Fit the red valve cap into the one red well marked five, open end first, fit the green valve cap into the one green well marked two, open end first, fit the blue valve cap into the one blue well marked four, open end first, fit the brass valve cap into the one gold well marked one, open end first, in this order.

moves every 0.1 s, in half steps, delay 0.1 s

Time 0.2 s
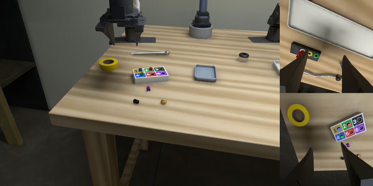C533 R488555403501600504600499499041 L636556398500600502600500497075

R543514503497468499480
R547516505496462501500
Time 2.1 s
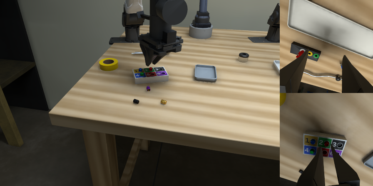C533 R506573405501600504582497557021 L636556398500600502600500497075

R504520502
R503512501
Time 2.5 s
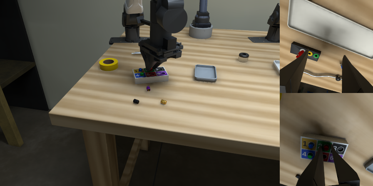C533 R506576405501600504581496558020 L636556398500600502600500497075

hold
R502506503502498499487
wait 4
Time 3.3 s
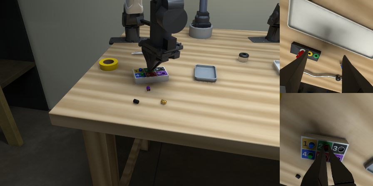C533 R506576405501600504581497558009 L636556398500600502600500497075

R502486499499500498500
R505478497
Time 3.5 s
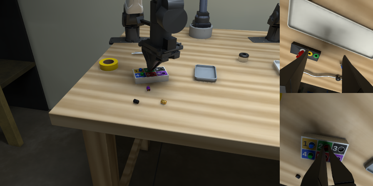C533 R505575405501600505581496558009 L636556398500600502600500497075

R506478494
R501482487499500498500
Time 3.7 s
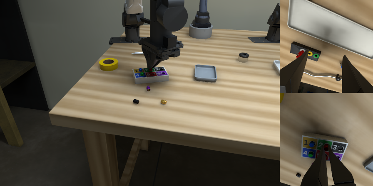C533 R505574405501600505581496558009 L636556398500600502600500497075

R503490479500500500500
R504498471
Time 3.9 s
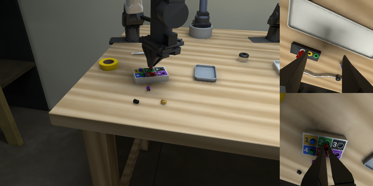C533 R506572403501600504581497558009 L636556398500600502600500497075

R503508469502502499500
R502512474
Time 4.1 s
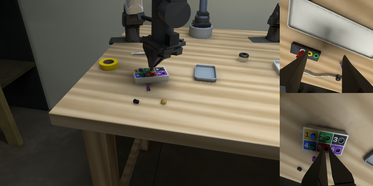C533 R506573400501600504582497558009 L636556398500600502600500497075

R502512482500500500500
R502510489
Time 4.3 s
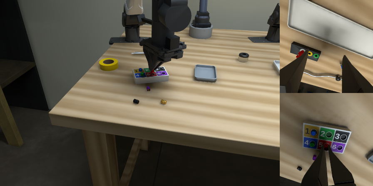C533 R507574399501600505582496558009 L636556398500600502600500497075

hold
hold
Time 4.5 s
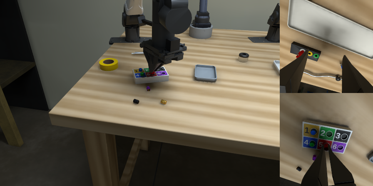C533 R507574398501600505582496558009 L636556398500600502600500497075

hold
R503502498
R507504500
R506512501
R504518502
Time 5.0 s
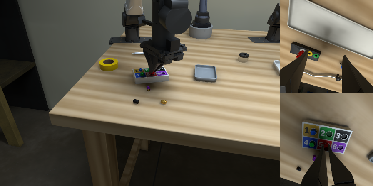C533 R507574398501600504582497558009 L636556398500600502600500497075

R501516504503500501500
R501510502
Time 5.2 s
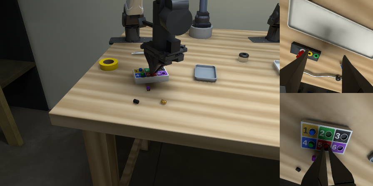C533 R507576398501600504582497558009 L636556398500600502600500497075

hold
hold
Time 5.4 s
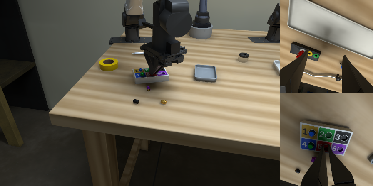C533 R507576399501600505582496558009 L636556398500600502600500497075

R501506502500500500512
hold
hold
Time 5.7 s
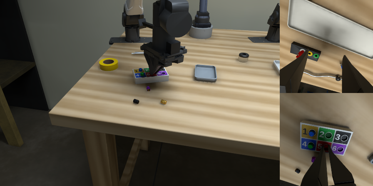C533 R507576398501600504582496558021 L636556398500600502600500497075

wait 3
R502492499500500500500
R502478499
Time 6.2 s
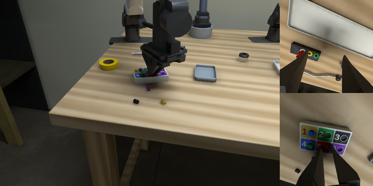C533 R507576399501600504582496558021 L636556398500600502600500497075

R498474497497500499500
R491480494
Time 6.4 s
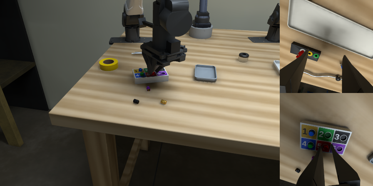C533 R507574399501600505582496557021 L636556398500600502600500497075

R483488492
R470492491498498501500
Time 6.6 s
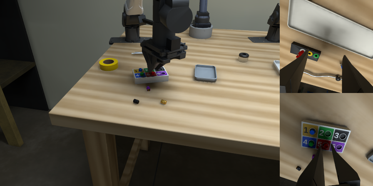C533 R506573398501600504582496558021 L636556398500600502600500497075

R464498493
R466504492500498500500
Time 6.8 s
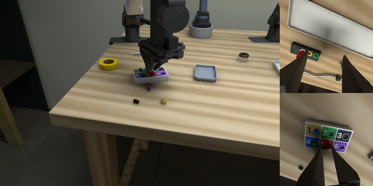C533 R503573398501600504581497558021 L636556398500600502600500497075

R475510495
R482514498
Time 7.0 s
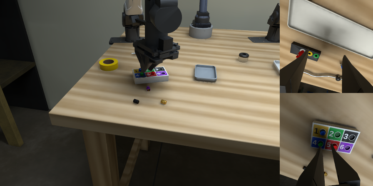C533 R500573397501600504581497558021 L636556398500600502600500497075

R489516498
R493516500
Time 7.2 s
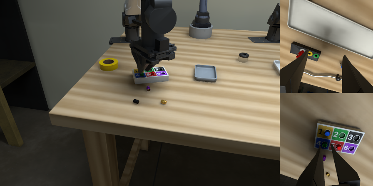C533 R499574397501600504581497559021 L636556398500600502600500497075

R496514501
hold
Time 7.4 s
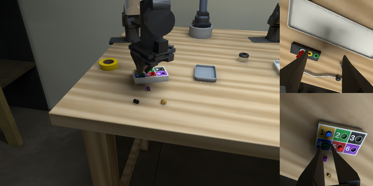C533 R499575396501600504581497559021 L636556398500600502600500497075

hold
hold
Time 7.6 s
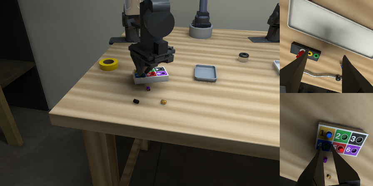C533 R499575397501600504581497559021 L636556398500600502600500497075

R497506499503500501487
hold
R497504499
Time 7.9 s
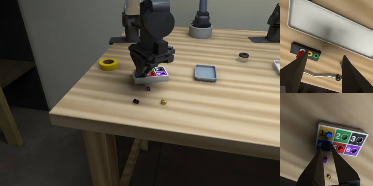C533 R499576397501600505581496558009 L636556398500600502600500497075

R497504499500500500497
R497498499
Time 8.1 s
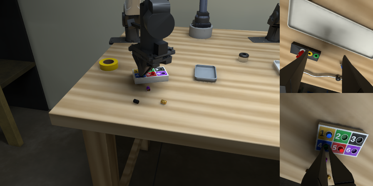C533 R499576397501600505581496559009 L636556398500600502600500497075

R498484497498500501500
R502474496
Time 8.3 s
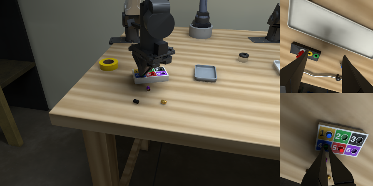C533 R499575397501600505581496559009 L636556398500600502600500497075

R503470498
R511476509497500499500
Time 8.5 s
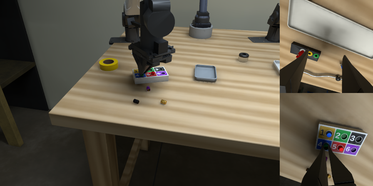C533 R499573397501600505581496559009 L636556398500600502600500497075

R521484524
R530492535
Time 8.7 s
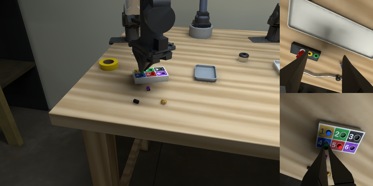C533 R500572398501600504581497559009 L636556398500600502600500497075

R531500539
R525504531
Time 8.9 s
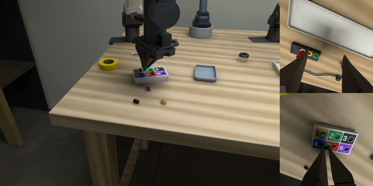C533 R503571401501600504581497559009 L636556398500600502600500497075

R516506523
R508506512
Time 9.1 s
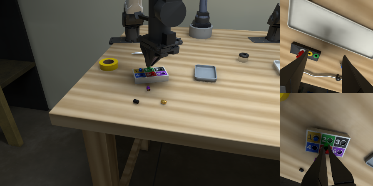C533 R505572404501600504581497559009 L636556398500600502600500497075

R504502507
hold
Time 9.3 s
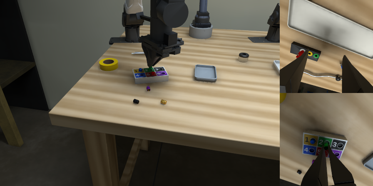C533 R506573405501600504581497559009 L636556398500600502600500497075

hold
hold
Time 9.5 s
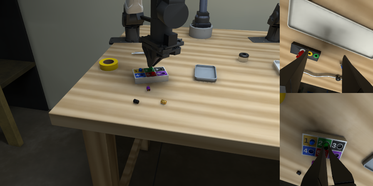C533 R506573405501600504581497559009 L636556398500600502600500497075

R503510501500500500500
R503520501
R502520503
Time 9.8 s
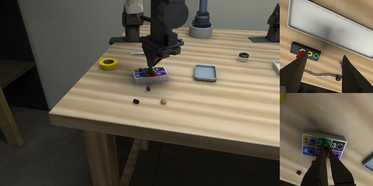C533 R506574405501600504581497559009 L636556398500600502600500497075

hold
hold
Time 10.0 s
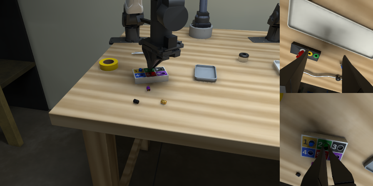C533 R506575405501600504581497559009 L636556398500600502600500497075

hold
R503504501503500501512
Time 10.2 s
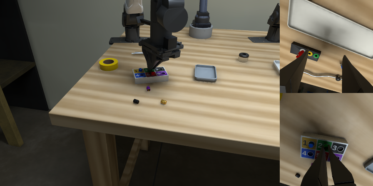C533 R506575405501600504581497559009 L636556398500600502600500497075

hold
hold
